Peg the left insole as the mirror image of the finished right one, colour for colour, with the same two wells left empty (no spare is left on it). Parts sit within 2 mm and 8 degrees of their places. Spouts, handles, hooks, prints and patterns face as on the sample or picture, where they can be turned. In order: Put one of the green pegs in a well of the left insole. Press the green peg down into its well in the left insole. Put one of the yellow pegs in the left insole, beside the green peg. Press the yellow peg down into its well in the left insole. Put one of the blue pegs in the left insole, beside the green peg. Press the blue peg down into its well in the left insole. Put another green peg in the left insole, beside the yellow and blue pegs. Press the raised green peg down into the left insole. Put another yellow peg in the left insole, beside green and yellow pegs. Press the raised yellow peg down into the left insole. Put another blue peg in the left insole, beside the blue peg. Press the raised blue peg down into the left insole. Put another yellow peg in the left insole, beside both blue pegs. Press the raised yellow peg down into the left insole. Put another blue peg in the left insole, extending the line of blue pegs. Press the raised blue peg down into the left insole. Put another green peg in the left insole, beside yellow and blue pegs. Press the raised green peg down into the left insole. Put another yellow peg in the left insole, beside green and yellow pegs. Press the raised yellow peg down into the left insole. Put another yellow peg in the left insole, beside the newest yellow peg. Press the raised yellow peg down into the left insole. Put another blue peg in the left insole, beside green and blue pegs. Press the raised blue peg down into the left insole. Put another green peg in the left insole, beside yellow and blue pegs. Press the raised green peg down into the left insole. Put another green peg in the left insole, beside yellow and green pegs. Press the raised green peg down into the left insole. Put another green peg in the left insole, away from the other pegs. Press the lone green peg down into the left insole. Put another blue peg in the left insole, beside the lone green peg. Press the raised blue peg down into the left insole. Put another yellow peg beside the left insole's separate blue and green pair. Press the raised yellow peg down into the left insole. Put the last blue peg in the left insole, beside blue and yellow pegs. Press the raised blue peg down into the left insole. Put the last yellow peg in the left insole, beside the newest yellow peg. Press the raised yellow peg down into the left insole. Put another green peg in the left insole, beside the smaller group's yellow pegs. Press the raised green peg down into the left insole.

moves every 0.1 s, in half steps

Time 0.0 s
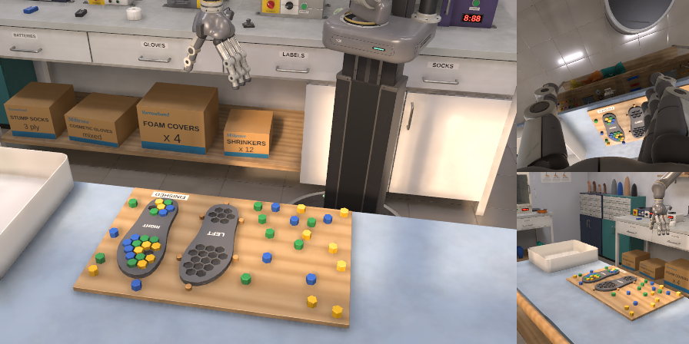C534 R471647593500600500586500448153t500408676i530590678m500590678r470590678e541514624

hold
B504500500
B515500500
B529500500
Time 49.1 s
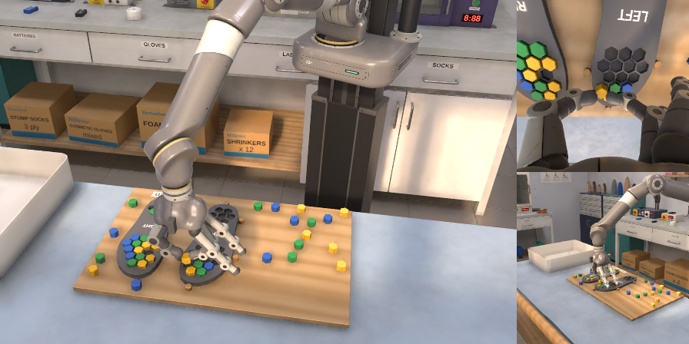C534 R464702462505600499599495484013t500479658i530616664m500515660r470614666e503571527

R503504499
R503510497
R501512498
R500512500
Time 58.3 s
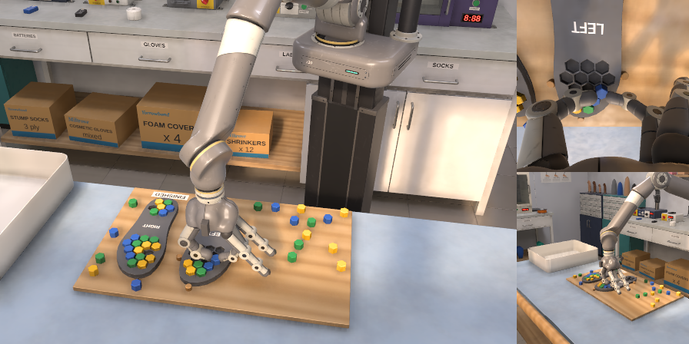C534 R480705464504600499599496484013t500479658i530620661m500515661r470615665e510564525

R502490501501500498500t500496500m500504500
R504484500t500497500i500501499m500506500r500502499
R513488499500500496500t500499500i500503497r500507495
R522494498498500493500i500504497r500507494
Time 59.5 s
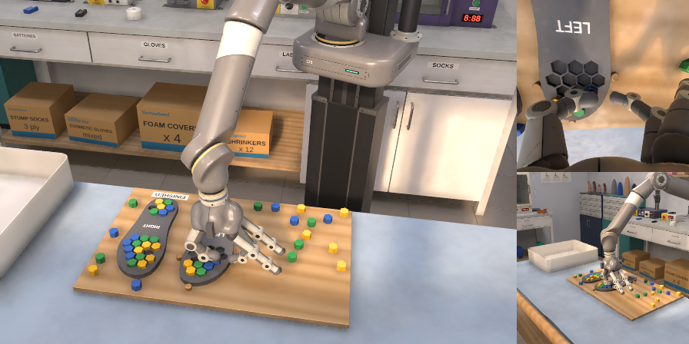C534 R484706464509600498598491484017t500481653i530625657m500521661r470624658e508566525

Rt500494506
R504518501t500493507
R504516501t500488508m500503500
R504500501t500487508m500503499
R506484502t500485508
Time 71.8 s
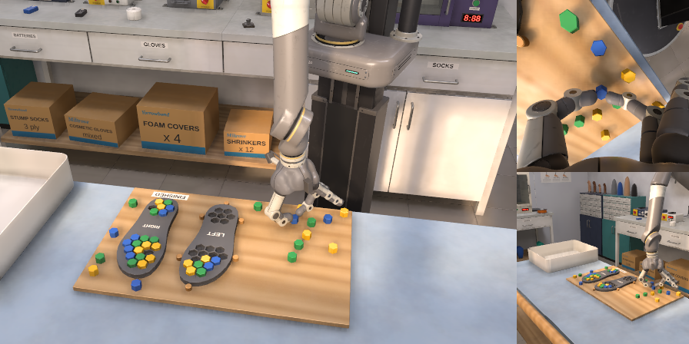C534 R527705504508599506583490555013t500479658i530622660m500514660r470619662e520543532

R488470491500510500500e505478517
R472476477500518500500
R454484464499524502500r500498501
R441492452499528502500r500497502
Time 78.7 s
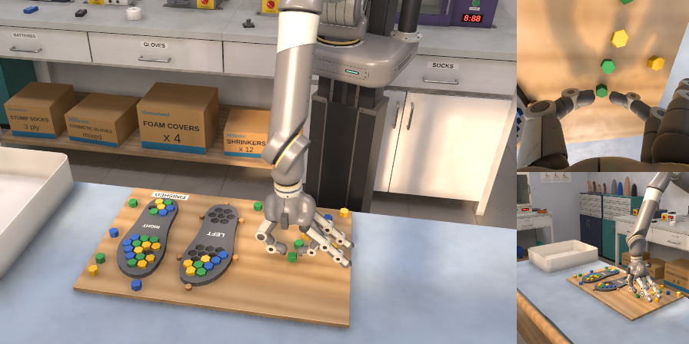C534 R523706470510599498597490477021t500476658i530625657m500520661r470624657e528552522

R501512498t500504500m500494500
R498506499m500494500
R500504500t500504500m500494500
R500502500t500504499m500494499
R500500500t500500499m500498499
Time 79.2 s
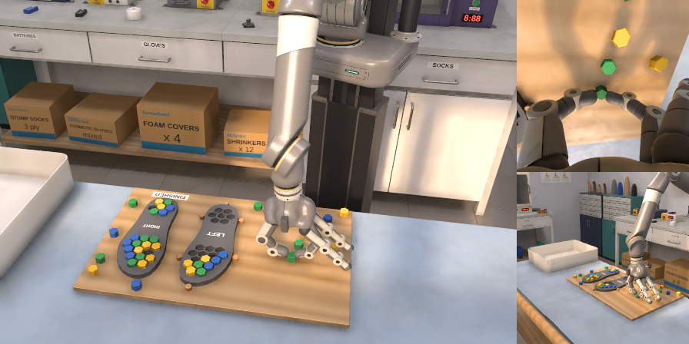C534 R523708470510599497597490477013t500479659i530625657m500515661r470624657e527554521

R500498500t500500499i500498502m500497498r500496503
R500496500i500497503r500495505
R500490500t500502499i500496503m500497498r500494505
R499482502m500497499r500495504
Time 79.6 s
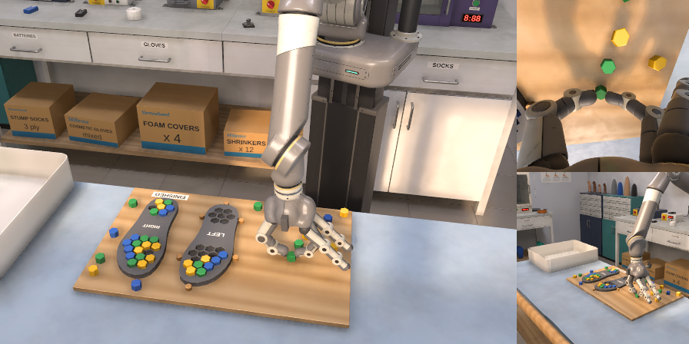C534 R523707470510599497597490477013t500478658i530622660m500514660r470620661e527553522

R493474502i500498502
R485470501i500496503r500497502
R464476499502498501500
R441484497501498503500
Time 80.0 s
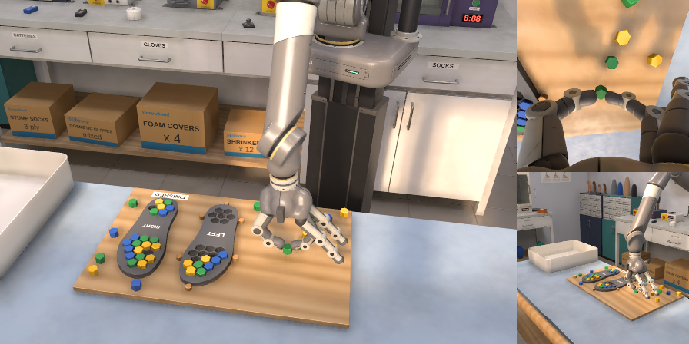C534 R519701470509600498597490478013t500478658i530617663m500514661r470616664e526549524

R423492499501498503500
R415498500501496503500
R411500499e466518506
R413500500499498502500e466520506
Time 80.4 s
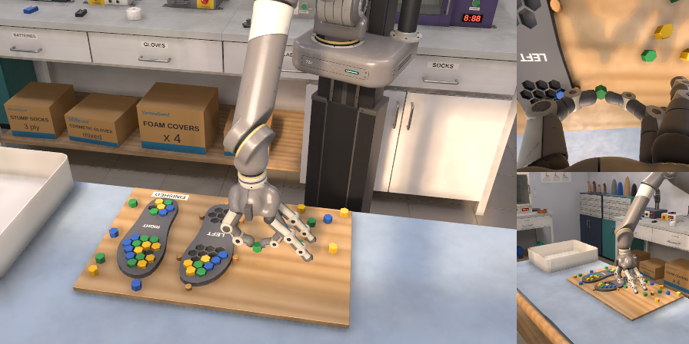C534 R501700470508600499598492480013t500478658i530616664m500514661r470615664e518552526

R413500500500498504500
R415500500500498504500
R430500500501496503500
R449502498499496502500
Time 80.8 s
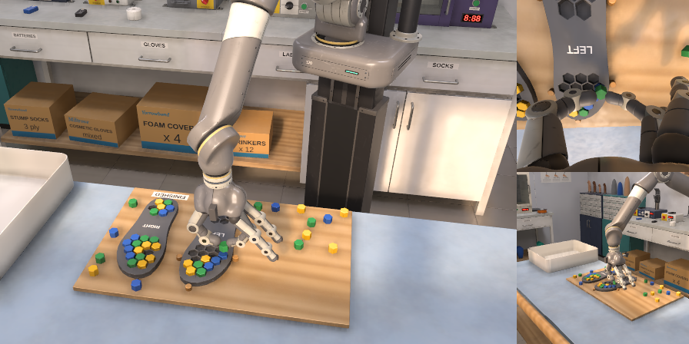C534 R483700470506600499598494482013t500478658i530616664m500514661r470615664e511557528

R467504498499498504500
R478504501
R489506500
R496508500
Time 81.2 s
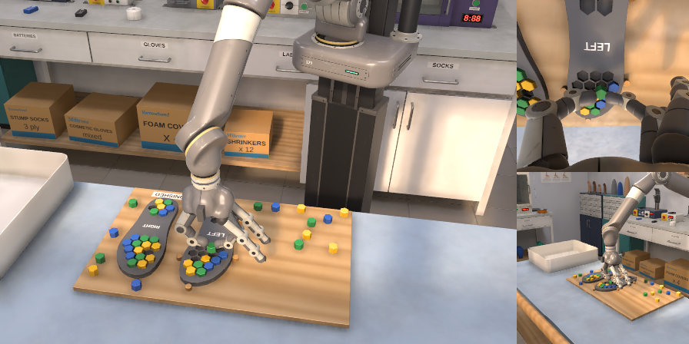C534 R477701470505600499599495483013t500478658i530616664m500514661r470615664e508559528

hold
hold
hold
R503504499500498500500
R503510497
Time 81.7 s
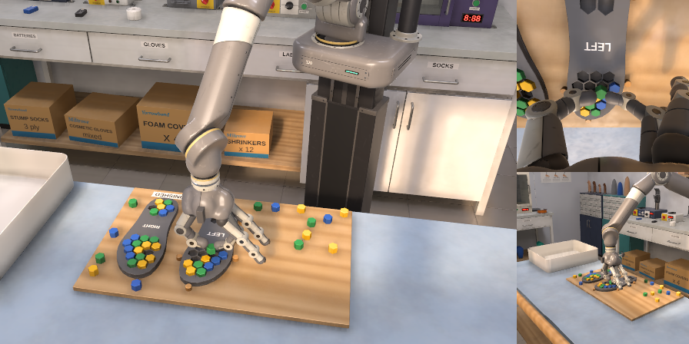C534 R477702470504600499599495484013t500478658i530616664m500514661r470615664e508560528

R503512499
R502512501
R500512500
R500510500
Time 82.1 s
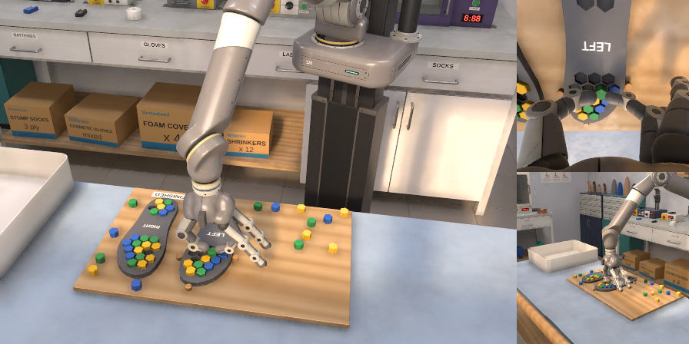C534 R478705470504600499599495484013t500478658i530616664m500514661r470615664e508562527

R500506500
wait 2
Rt500501500m500498499
R500502500t500500501m500499500
R500500500t500498500m500501500
R500496500t500497500m500503500
R502490501501500498500t500495500m500505500
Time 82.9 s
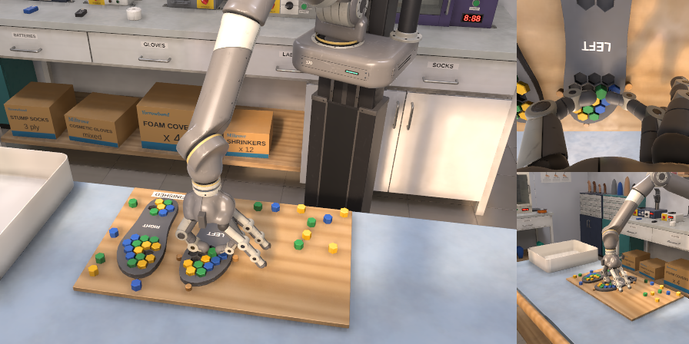C534 R478705470504600499599495484015t500477658i530616664m500515660r470615664e508562527

R504484500t500498500i500503498m500507500r500503498
R513488499500500496500t500501500i500506496m500505500r500506495
R522496498498500493500t500502500i500506495r500507494
R520502497500500494500i500505496r500506495
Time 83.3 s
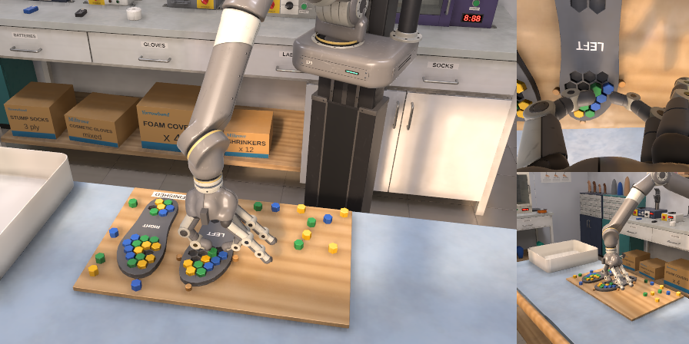C534 R481702470508600498598492484022t500476658i530621660m500521660r470620661e507560529

R514506497500500494500i500504497
R507516498r500503498
R502522501
R499526502
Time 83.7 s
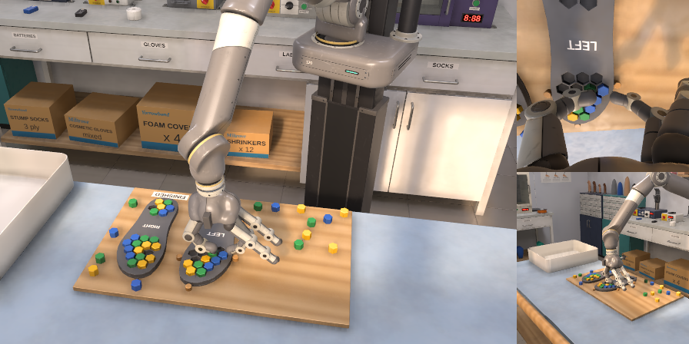C534 R483705469510599498598490484020t500478657i530624657m500521661r470625657e506562528

R499530504
R499524504
Rt500496505
Rt500495506
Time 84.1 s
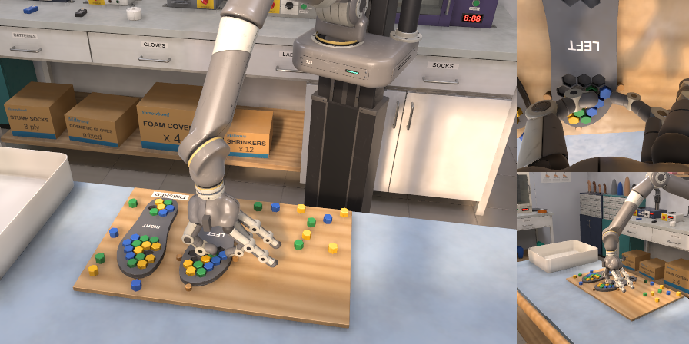C534 R482706469509600498598491484018t500481653i530625657m500522661r470625657e506563528

Rt500493507
R504514501t500489508m500503500
R504500501t500487508
R505484504501502498500t500486508
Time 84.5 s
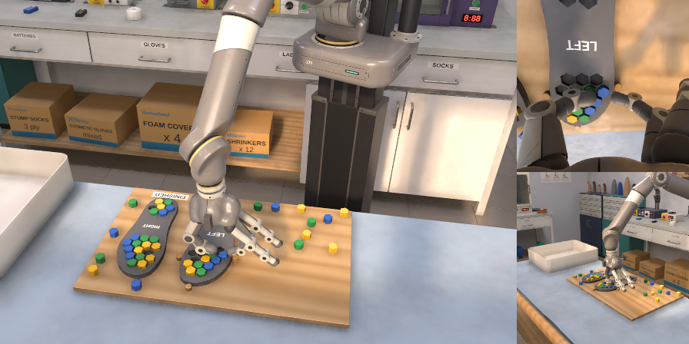C534 R483705469509600498598490484026t500475658i530625657m500524661r470625657e507563528

R517478511501506498500t500487506
R536478518499510497500t500494502
R561486525498512499500t500503498
R580496532500512500500t500506496e544458497
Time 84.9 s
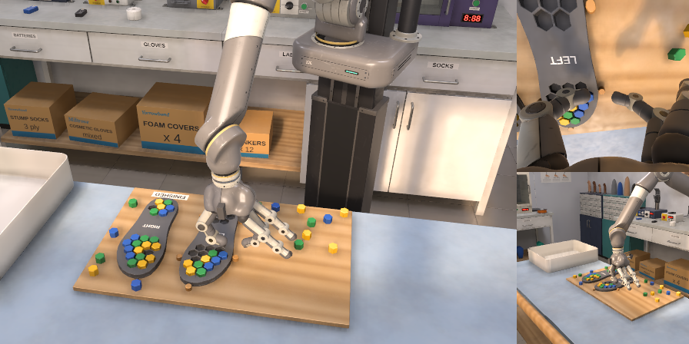C534 R493702474510599497597490476033t500468661i530625657m500524661r470625657e510555530

R587500535502512501500t500506497
R587500535500512500500
R587500536501512498500
R587498536501512498500
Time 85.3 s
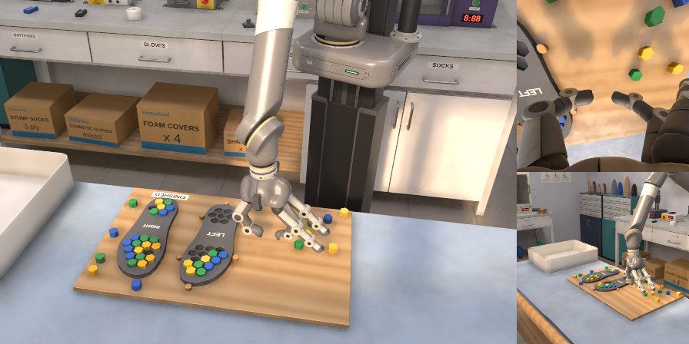C534 R512702481510599496594490467029t500473658i530625657m500524661r470625657e520547529

R587500535500512500500
R585502536500512500500
R568504529501512498500
R548510520501512498500
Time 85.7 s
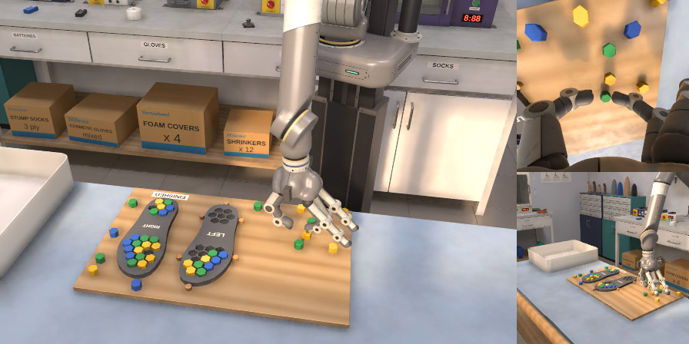C534 R529702488509599495590490458029t500473658i530625657m500525661r470625657e529542528

R532512512501510498500
R521510508
R508504503500502500500
hold
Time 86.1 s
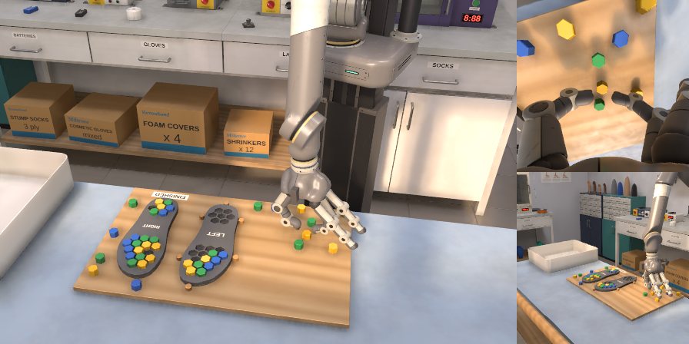C534 R533704490509599495588490454029t500473658i530625657m500524661r470625657e532543527

R500500500
hold
Rt500503500m500495500
R499508502m500494500
R501516503t500504499
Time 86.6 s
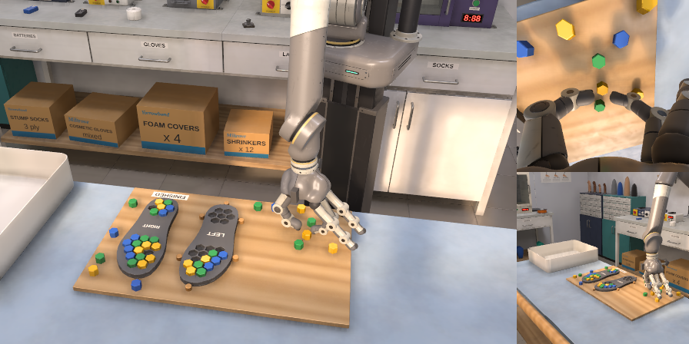C534 R533705490509599495588490455023t500475659i530625657m500520661r470625657e531543527

R502518501t500504499m500494499
R500514500t500504499m500494499
Rm500494500
R500502500t500504500m500495500
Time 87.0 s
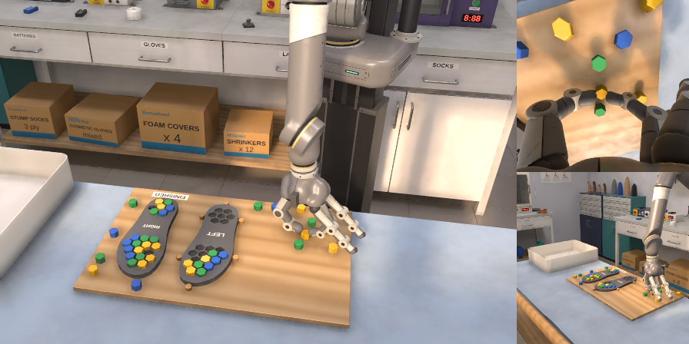C534 R533708490509599495588489455013t500478658i530625657m500514661r470625657e531545525

Rt500504500m500495500
R500500500t500500499i500498502m500498498r500499501
R500498500i500495504r500497502
R500496500i500493506r500496503
R500490500i500494505r500497503
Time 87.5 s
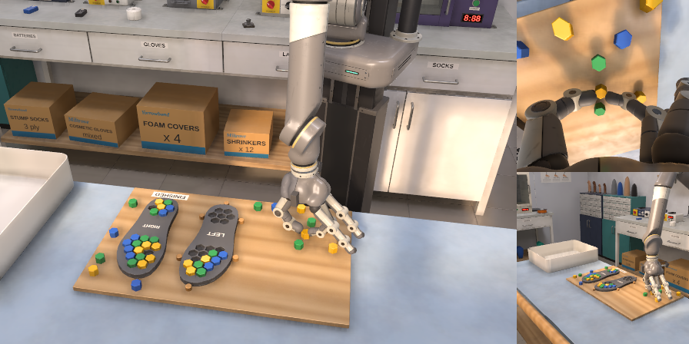C534 R533707490509599495588490455013t500478658i530621660m500514660r470622660e531545526

R500482500t500502500i500496504m500498500r500495504
R494474498
R486470497502498501500
R465476491502492501500i500502499r500498502
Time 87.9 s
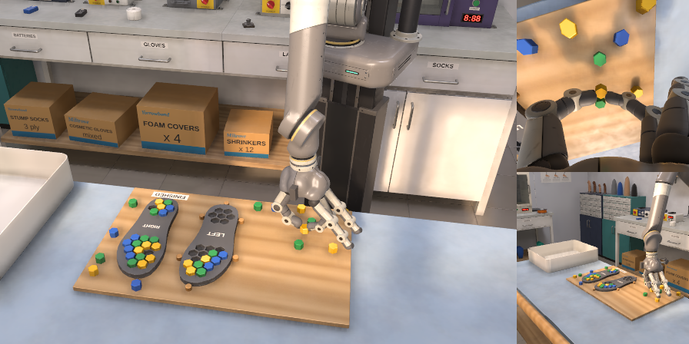C534 R531702489509599495589490455013t500478658i530617664m500514660r470617663e532541528

R443484481501488503500
R418492474501488503500e469512503
R402498470501488503500r500501499e460522500
R397500468499490502500r500503498e453528500
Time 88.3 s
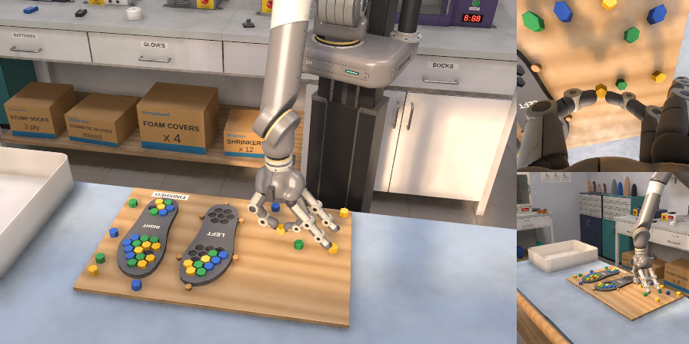C534 R515700484508600497593492464013t500478658i530618663m500514661r470616664e525543529

R397500468499490502500
R399500469501488503500
R399500469501488503500
R397500466499488504500
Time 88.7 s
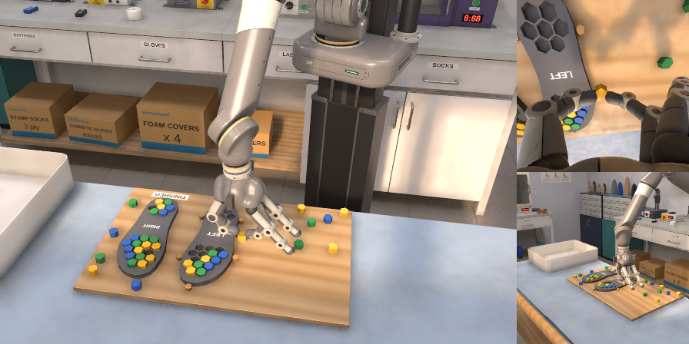C534 R492700477507600498596493472013t500478658i530618663m500514661r470618663e514551530

R400500469499488504500
R424502476501488503500
R449502483501490503500
R468502488499492504500
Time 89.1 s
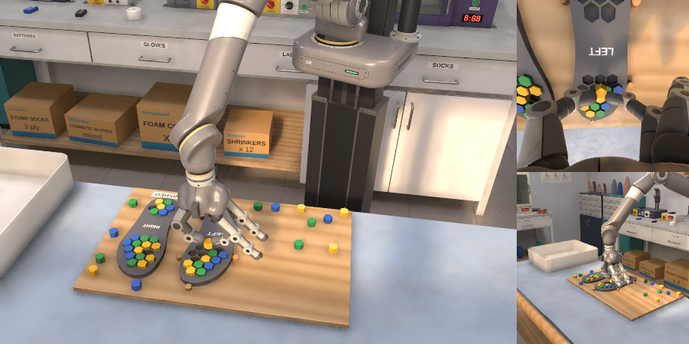C534 R474700472506600500598494481013t500478658i530618663m500514661r470617663e506559530

R481504495499494502500
R490508498
R496510499
R499504497499500502500
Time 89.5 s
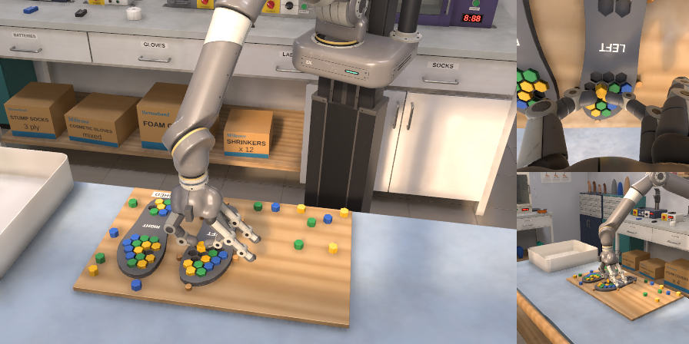C534 R471702471505600500599495484013t500478658i530618663m500514661r470617663e505561529

hold
hold
hold
R503502497
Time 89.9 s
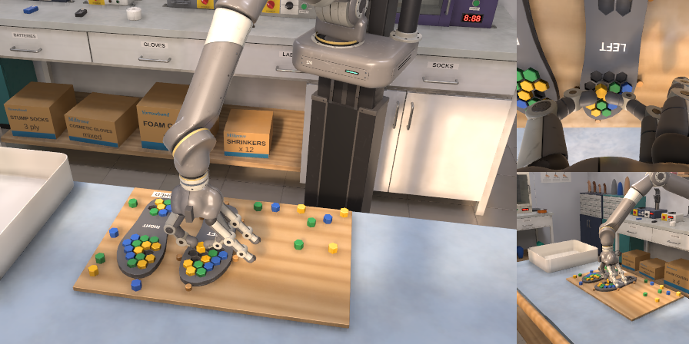C534 R471702471504600499599496484013t500478658i530618663m500514661r470617663e505561529

R504504495500498500500
R503508497
R501510498
R500510500
